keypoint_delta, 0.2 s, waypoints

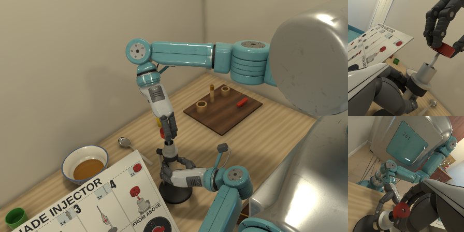R -76 584 627, 1 100 0, 31 0 -95, 33, tips 15 22 125, 24 69 125, 6 70 125. L -74 714 621, -42 33 85, 90 1 44, 25, tips 16 -25 125, 24 -65 126, 7 -65 125. Base. Camera 857, -6 65 76, 100 10 0

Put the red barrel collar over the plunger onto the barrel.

R499513499508500486499500515t502513497i499494499m500494498 L500500500487500494513500507t502485496i499510497m500507498 B500500500
